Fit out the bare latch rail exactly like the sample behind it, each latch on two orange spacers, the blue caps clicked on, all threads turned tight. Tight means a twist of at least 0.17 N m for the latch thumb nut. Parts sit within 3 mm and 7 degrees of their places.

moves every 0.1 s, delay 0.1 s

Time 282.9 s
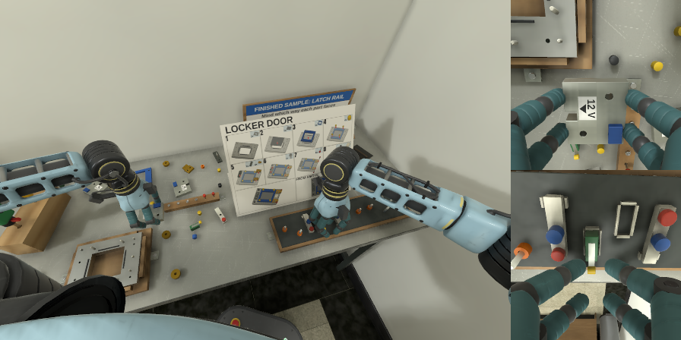C550 R553636306510596475595498530016t518484631i519516631m481515631r481485631e601573264 L428629313499600500475499597050t518532630i519466631m481467631r481533631e377551261

R565486516500477501500 L585498494
R571494518500476500500 L585498494e545511572
R573498519500476500500 L585499494e555510570
R573499519500476500500 L585499494e564511565
R573500519500475500500 L584499494e570511557
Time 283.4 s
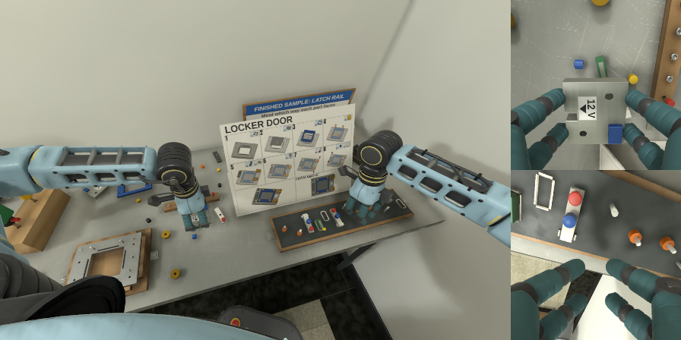C550 R579629313515597479581500558017t518483631i519517631m481517631r481483631e609567258 L462629311499600500475499597050t518532630i519466631m481467631r481533631e391556290

R573499519500475500500 L585499493
R571499518500476500500 L585499493
R561499515500480500500e503491498 L585499493
R548500512500484499500e500494501 L584499494
R529499508501490499500 L584500494500501499500
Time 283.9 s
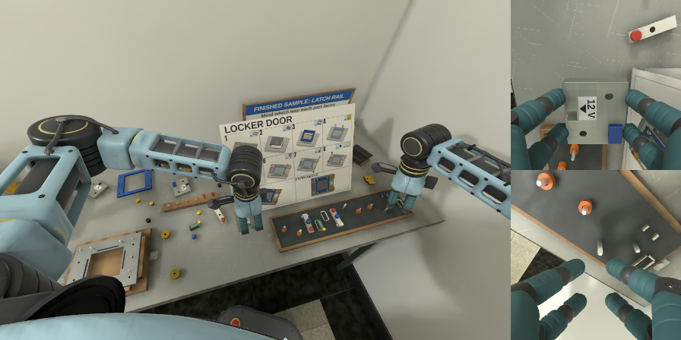C550 R608629321520597485557501582017t518483631i519517631m481517631r481483631e612563255 L497629309499600500475500597050t518532630i519466631m481467631r481533631e423561310

L581502494
L566509495
L548515496
R498499499 L526513498
L511507499
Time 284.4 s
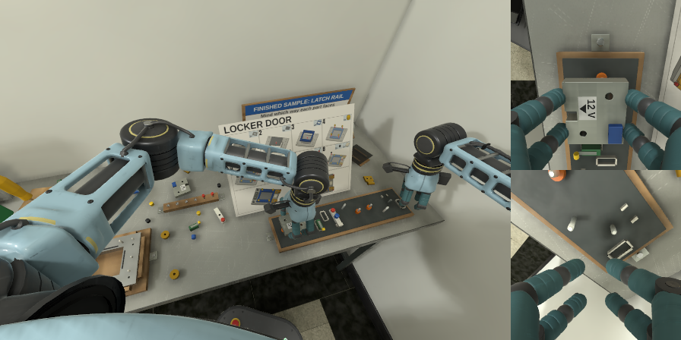C550 R616630323522597487550500587017t518483631i519517631m481517631r481483631e612562255 L528632307499600500476500597050t518532630i519466631m481467631r481533631e452565312

hold
hold
hold
hold
hold
hold
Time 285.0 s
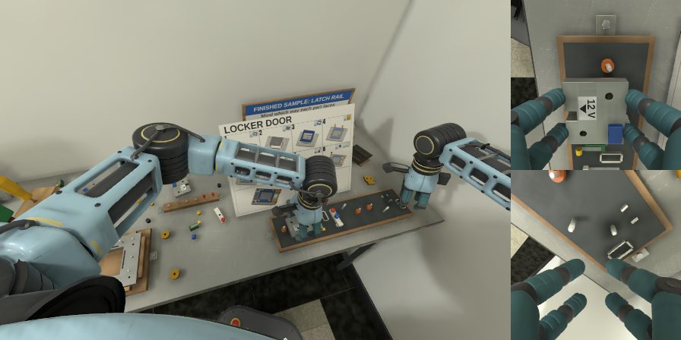C550 R616630323522597487550500587017t518483631i519517631m481517631r481483631e612562255 L531634307500600500476500597050t518532630i519466631m481467631r481533631e456566311

R497498499 L497499500
hold
L497499500
R498499499
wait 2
L497500499
L495500498
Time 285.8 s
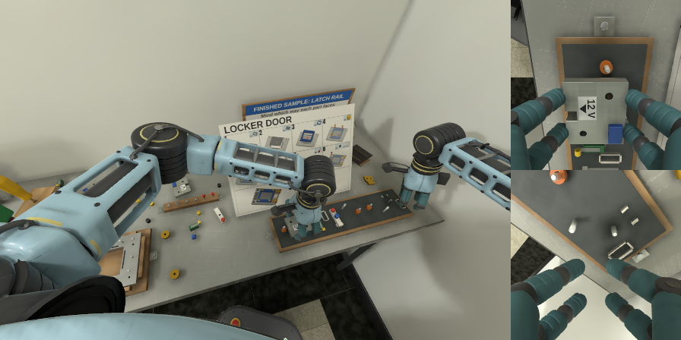C550 R615629323522597487550500587017t518483631i519517631m481517631r481483631e612562255 L531634307500600500476500597050t518532630i519466631m481467631r481533631e455566311

L493500498
L492500498
L492500498t500482496i500531490m500531490
L492500497
L492500497
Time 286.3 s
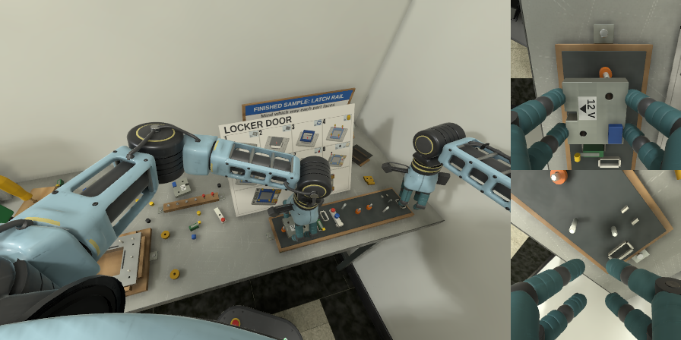C550 R615629323522597487550500587017t518483631i519517631m481517631r481483631e612562255 L528635306500600500476500597050t518532630i519466631m481467631r481533631e453566311

L494502498
L496504498
L498506499
L498506499
L499506499
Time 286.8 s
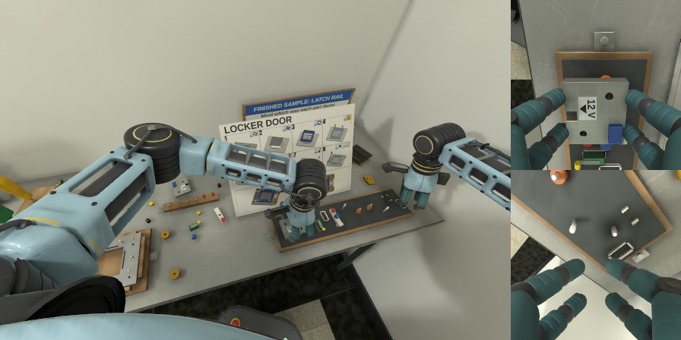C550 R615629323522597487550500587017t518483631i519517631m481517631r481483631e612562255 L527636306500600500476500597050t518532630i519467631m481467631r481533631e452567311

L499506499
L499506499
L499507499
L499507499
L498506499
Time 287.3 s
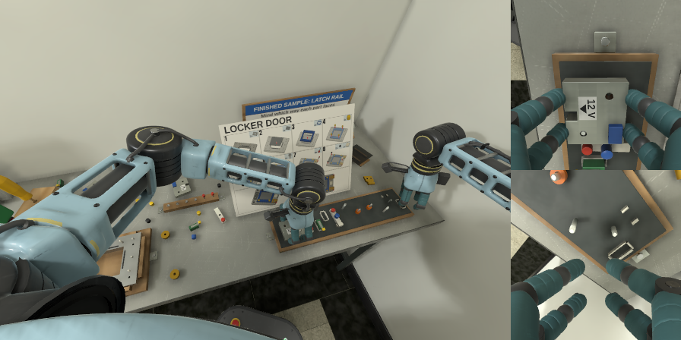C550 R615629323522597487550500587017t518483631i519517631m481517631r481483631e612562255 L527639306500600500476500597050t518532630i519467631m481467631r481533631e452569311

L498505500
hold
hold
R498498498t500499500i500502500m500502500r500498500 Lt500482497i500530491m500530491r500472492
R492489492t500496500i500504500m500504500r500496500 L499500499t500492499i500515497m500515497r500486497
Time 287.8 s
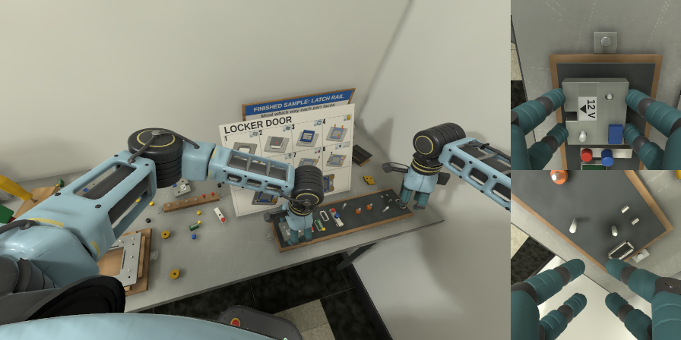C550 R615629323522597487550500587017t518483631i519517631m481517631r481483631e612562255 L527641306500600500476500597050t518532630i519467631m481467631r481533631e452569311

R484478485m500504500 Lt500501500i500499500m500499500r500501500
R475464474 L499499499t500502500i500497500m500498500r500502500
R467454467 L499498499t500504500i500496500m500496500r500504500
R463448461 L499496499t500505500i500495500m500495500r500505500
R461445459499500500500 L498492500500499500500
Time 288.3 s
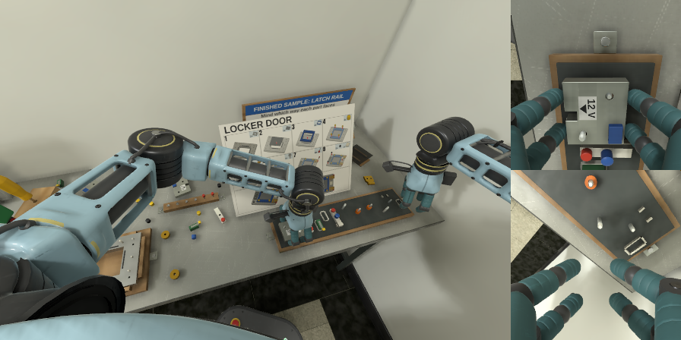C550 R608620316522597488550499587025t518479631i519521631m481521631r481479631e616559249 L527641306500600500476500597056t518535631i519464631m481464631r481536631e452569311

R461444459e509482485 L496480502501491498500i500498500
R462445460e507477489 L494465506502481495500r500501500
R467453466e504474493 L489448513504466492500e486490504
R474463473e502475497 L484438519506455490500e467474507
R484478483e500482498 L484440519507455490500e472474505
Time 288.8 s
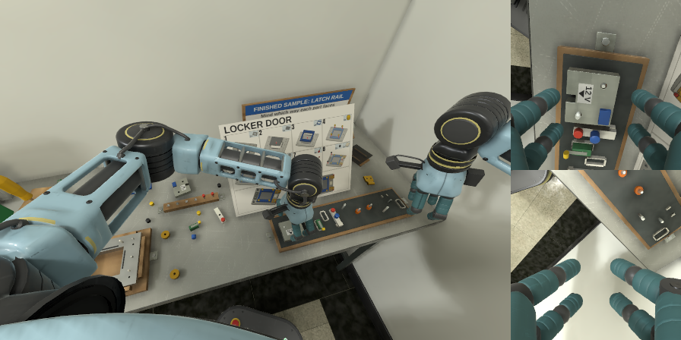C550 R593597300523597489549499587025t518479631i519521631m481521631r481479631e620551242 L525631308504600502458499591063t518539631i519460631m481460631r481539631e447566312

R492489491 L487450514506462492500e480474504
R497496496 L493468508504476495500e489485502
L497484504502488498500e495492501
L499494501e500499500
hold
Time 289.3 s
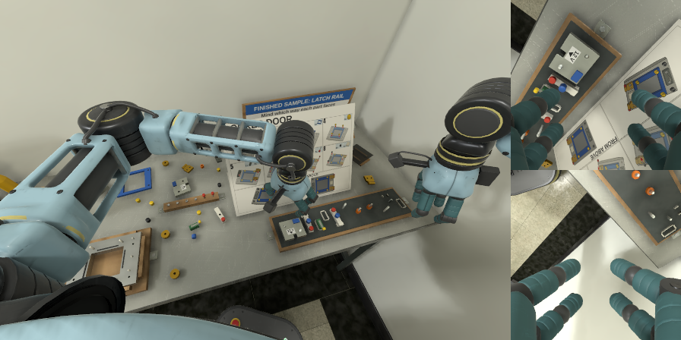C550 R589591296522597487549500587025t518479631i519521631m481521631r481479631e621546241 L521612314511598514421500561063t518539631i519460631m481460631r481539631e439557314

hold
hold
B500502502
B501509507
B501519514
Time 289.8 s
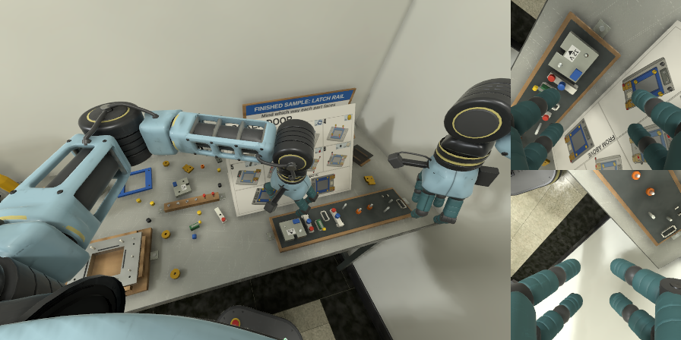C550 R589592296522597487550500587025t518479631i519521631m481521631r481479631e620546241 L521612314510598514420500560063t518539631i519460631m481460631r481539631e439557314

B501529521
B501538527
B502547533
B502554539
B502559543
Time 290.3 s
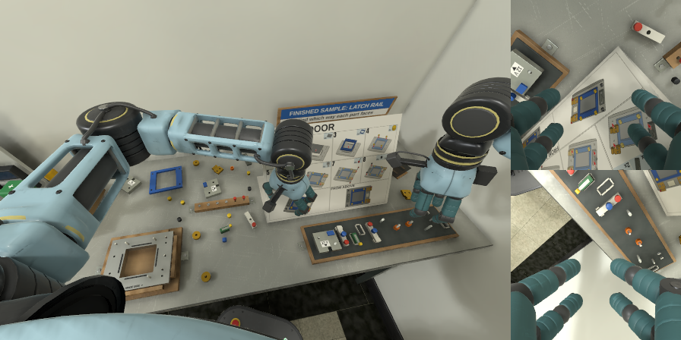C550 R588592296522597487550500587025t518479631i519521631m481521631r481479631e623546239 L521612314510598514420500560063t518539631i519460631m481460631r481539631e442558314

B501563546
B501566549
B501567550
B501567550
B501566548
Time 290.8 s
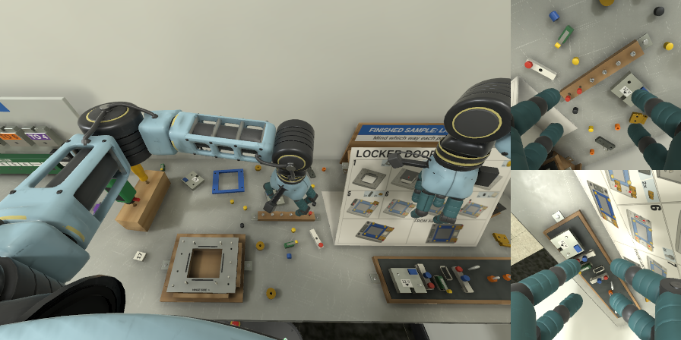C550 R589592296522597487550500587025t518479631i519521631m481521631r481479631e625546237 L521612314510598514420500560063t518539631i519460631m481460631r481539631e445557313

B502563546
B502558543
B501552538
B501545533
B501537527
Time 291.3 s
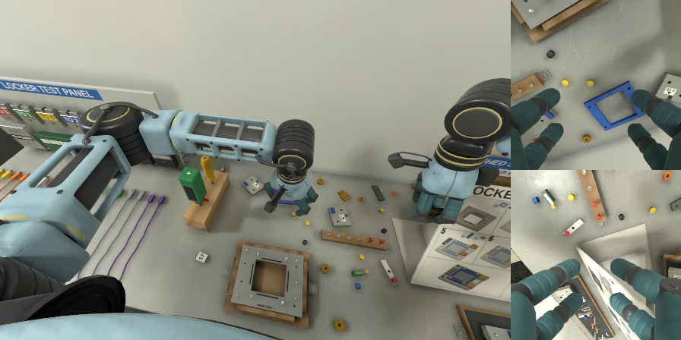C550 R589592296522597487550500587025t518479631i519521631m481521631r481479631e624546238 L522612314511598514420500560063t518539631i519460631m481460631r481539631e444557313

B501528521
B501518513
B501508506
hold
hold
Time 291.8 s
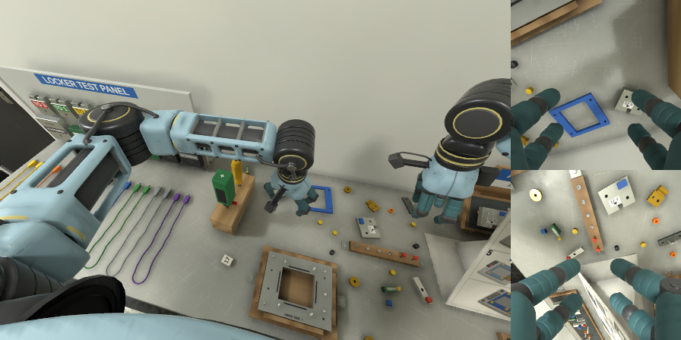C550 R590592296523597487550500587025t518479631i519521631m481521631r481479631e622546240 L522612314511598514420500560063t518539631i519460631m481460631r481539631e441557313

hold
hold
hold
R507501510 L500503513500497500500t500490500i500510500m500510500r500491500
R519505520 L504507528500493500500t500488500i500512500m500512500r500488500
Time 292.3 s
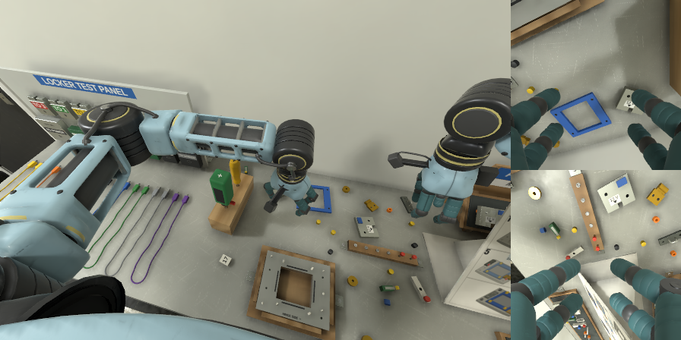C550 R589592296522597487550500587025t518479631i519521631m481521631r481479631e621546241 L521612314510598514420500560062t518539631i519461631m481461631r481539631e440557314

R532514533 L505512548499487500500t500488500i500512500m500512500r500488500
R540524541 L502516563499484500500t500489500i500512500m500512500r500488500
R541536544 L495518571500481500500t500496499i500507499m500507499r500493498
R539546541 L485518573500481500500t500497500i500503500m500503500r500496500
R533555535 L473515571500480500500t500496500i500506499m500506499r500493499
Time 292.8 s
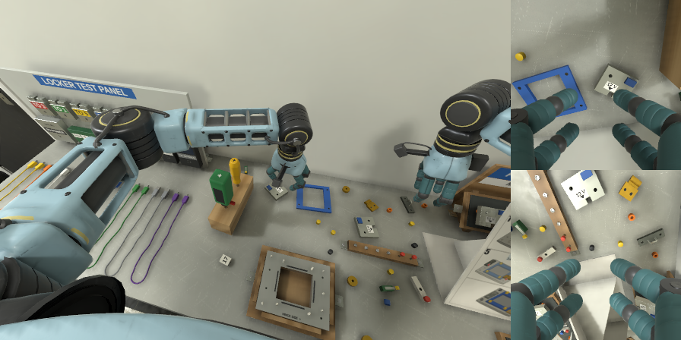C550 R603601311521597486550502587025t518479631i519521631m481521631r481479631e618549246 L522618337507599514410500543030t518523630i519477631m481477631r481523631e443560313

R528561529e486520522 L463512566500480500500t500489497i500516495m500516495r500483495
R521567522e485522521 L453512560501480500500t500498499i500505499m500505499r500495499
R516569516e485525517 L446515553501481500500t500503501i500497501m500497501r500504501
R510562509e487524513 L441524545500481500500i500493503m500493503r500508503
R505549505502499499500 L442532536500481500500
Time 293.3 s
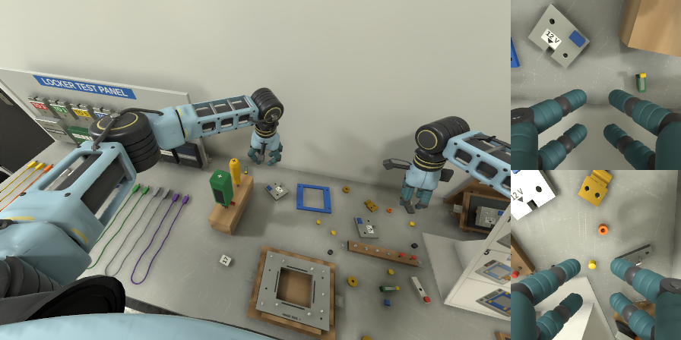C550 R614628322522597486550502587025t518479631i519521631m481521631r481479631e613557255 L505624363503599514401500516021t518520630i519482630m481482630r481517630e441561313

R501530502 L454536524500483500500
R500515500 L469534514500487500500
L484523505500492500500
L493512501
hold
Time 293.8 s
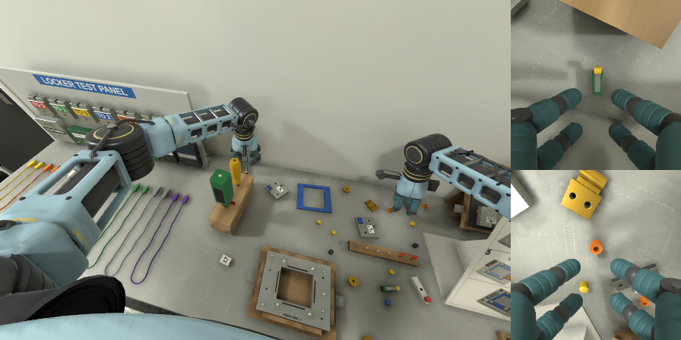C550 R615638323523597487549500587025t518479631i519521631m481521631r481479631e611562257 L491637372500599513400500496025t518521631i519479631m481479631r481521631e437567312

hold
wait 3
L500499498
R500499499
L500499498
hold
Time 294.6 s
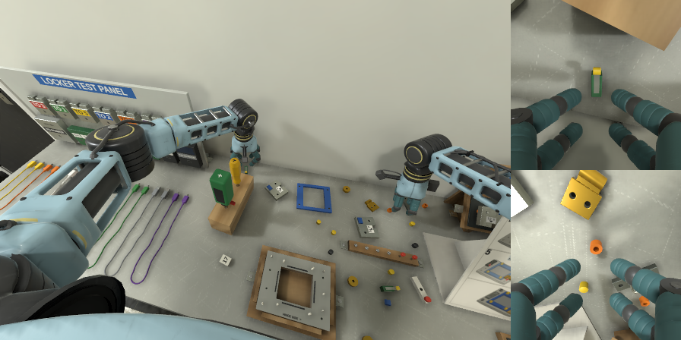C550 R615638323523597487549500587025t518479631i519521631m481521631r481479631e610562257 L490637372500599513400500496026t518521631i519479631m481479631r481521631e436567312

hold
L499507499501500500500
L498514500
L498520499
L498520499
L499516499
